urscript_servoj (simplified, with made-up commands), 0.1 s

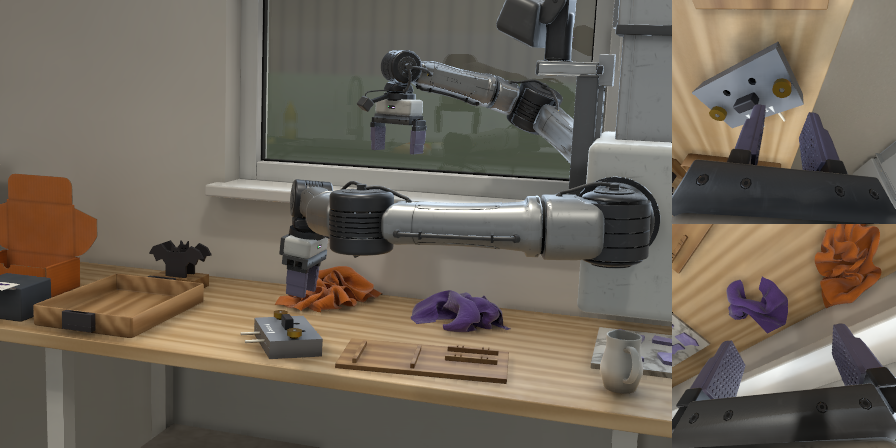R joints 124 52 -105 89 -70 102 -32, 529 -347 389, 1 0 -100, 93 -36 1, 94. L joints 88 12 -92 74 -96 83 -121, 614 6 142, 11 -4 -99, 6 100 -3, 39. Torso joints 424. Base. Camera -8 1671 577, 31 -93 -17, -95 -32 3
right: servoj([2.1689, 0.9054, -1.8340, 1.5473, -1.2131, 1.7844, -0.5663])
right: rq_move(0)
left: servoj([1.5353, 0.2143, -1.5998, 1.2870, -1.6693, 1.4431, -2.1163])
left: rq_move(149)
set_torso([0.424])
set_base([0.000, 0.000, 0.0000])

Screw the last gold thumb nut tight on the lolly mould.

left: servoj([1.5602, 0.3793, -1.5817, 1.6569, -1.8590, 1.3477, -1.8852])
set_base([0.000, 0.000, 0.0002])
